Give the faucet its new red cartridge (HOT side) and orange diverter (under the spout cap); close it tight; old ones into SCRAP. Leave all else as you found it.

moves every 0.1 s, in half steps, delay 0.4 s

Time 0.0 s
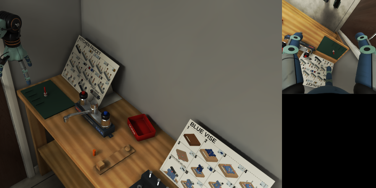C539 R380694509500600501430499571142t500418647i571541647m429541647e344640430

hold
B503498500
B511493500
B522485499
B532478499
B540473499
B546470499
B549468499
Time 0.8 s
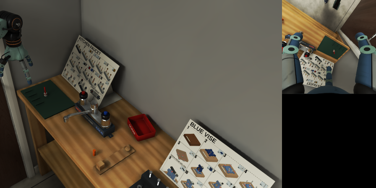C539 R383693509500600501430500571142t500418647i571541647m429541647e346640430

B548467499
B546469499
B540473499
B533478499
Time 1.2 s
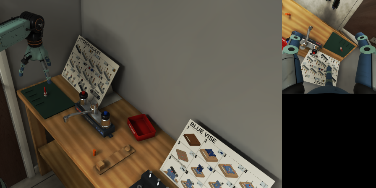C539 R405694513500600501430500571142t500418647i571541647m429541647e366640434

B525483500
B514491500
hold
hold
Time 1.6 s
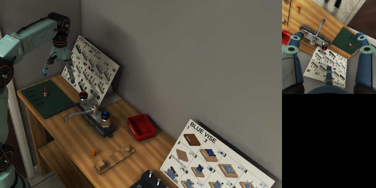C539 R429694517500600501430499571142t500418647i571541647m429541647e390640438

hold
hold
hold
hold
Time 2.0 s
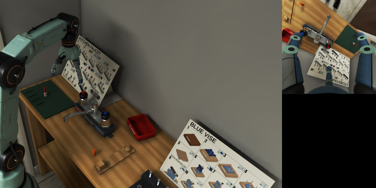C539 R435694518500600501430499572142t500418647i571541647m429541647e398640440

hold
hold
hold
hold
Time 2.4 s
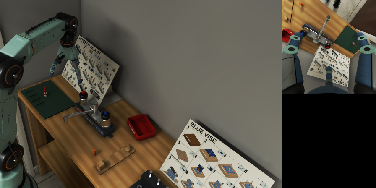C539 R435694518500600501430499572142t500418647i571541647m429541647e398640440

hold
hold
hold
hold
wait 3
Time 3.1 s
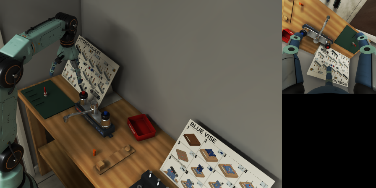C539 R435694518500600501430499572142t500418647i571541647m429541647e398640440

hold
R500498502500502500500t500509500i492495500m508495500
R502494506498506500500t500512500i490494500m510494500
R505494512498510500500t500511500i491495500m509495500
R507496520500510500500t500508499i491495499m509495499
R510498527500512500500t500506500i491495500m509495500
R512500533500512500500t500505500i491495500m509495500
R514506539500512500500t500506500i490494500m510494500
R517512543500512500500t500507500i490494500m510494500
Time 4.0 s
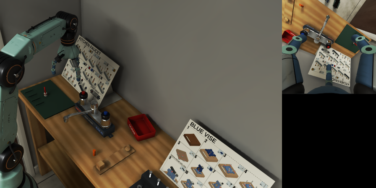C539 R435693520500600500433500574125t500429647i561535647m439535647e399641442

R517520547500512500500t500508500i490494500m510494500
R517528549502512500500t500508500i490494498m510494498
R517534545502512498500t500508500i490494494m510494494
R516538541500512498500t500508500i490494490m510494490
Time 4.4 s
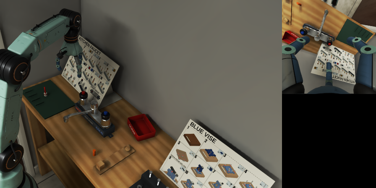C539 R438693527500600500440500580104t500437647i551529647m449529647e402643449

R514544537500512500500t500508500i489494488m511494488
R512552533502512500500t500511494i490494491m510494491
R509552525502512500500t500512491i490495495m510495495
R507554520500512500500t500512489i491495499m509495499
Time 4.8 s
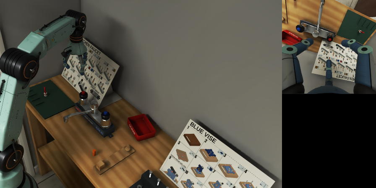C539 R442699537500600500448500585077t500447647i538521645m462521645e406647459

R507554516500512500500t500512491i495497500m505497500
R505550514500512500500t500509494i496498500m504498500
R502546508500512500500t500507498
R500540506502512500500t500505499
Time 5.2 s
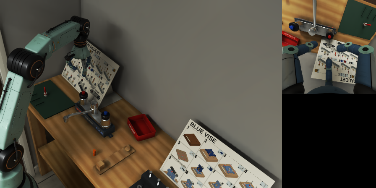C539 R445711545500600500457500590046t500462640i523514633m477514633e409652466

R500536504502512500500t500505500
R502532502500512498500
R502528500500512498500t500504499i497498498m503498498
R500520500500510500500t500500499i500499500m500499500
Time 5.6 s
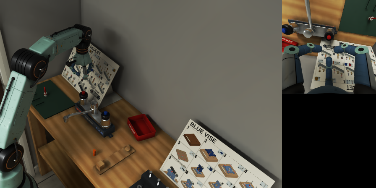C539 R446722547500600499466500594031t500473633i519511633m481511633e410653469

R500514500500508500500t500502499i497498499m503498499
R500510500500506500500t500500501i501501501m499501501
R498506500500504500500t500501501
hold
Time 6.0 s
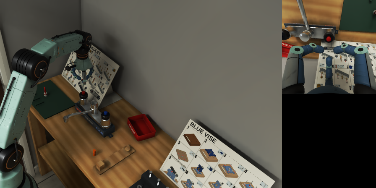C539 R446728548500600500474500596027t500478633i518511632m482511632e410654469

R500500500
hold
R500502500
R500510500
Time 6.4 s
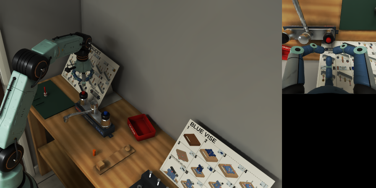C539 R446730548500600500478500598025t500479633i517510632m483510632e411654470

R500524498
R500540496
R500552494
R502556496
R502550498
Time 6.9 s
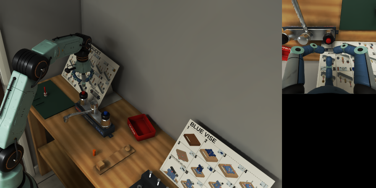C539 R446732548500600500478500598026t500479633i518511633m482511633e411654470

R500542500
R500534500
R500524500
R500514500
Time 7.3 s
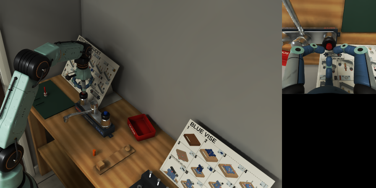C539 R446743547500600500478500598026t500479633i518511633m482511633e412655471

hold
R500504500
hold
hold
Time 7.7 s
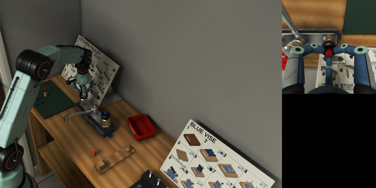C539 R446750547500600500478500598026t500479633i518511632m482510632e412656473

R498502498i501500501m499500501
R498500498
hold
R500500500
hold
R500500500
Rt500505500i496497500m504497500
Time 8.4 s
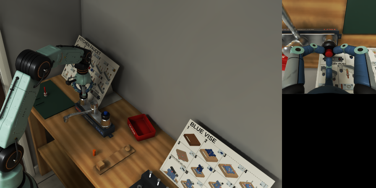C539 R446749547500600500478500598026t500479633i518511633m482510633e412656472

hold
Rt500505500i495497500m505498500
Rt500504500i495498500m505498500
Rt500499500i499500500m502499500
Rt500504496i492496494m508496494
Rt500511492i485491488m515491488
Rt500515489i480488482m520489482
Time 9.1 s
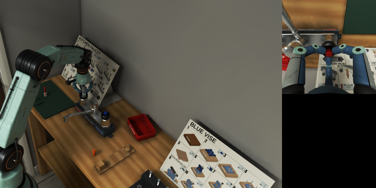C539 R446749547500600500478500598017t500484633i515508633m485508633e412656472

Ri481489484m518489484
R500496500
R500494500
R500490500
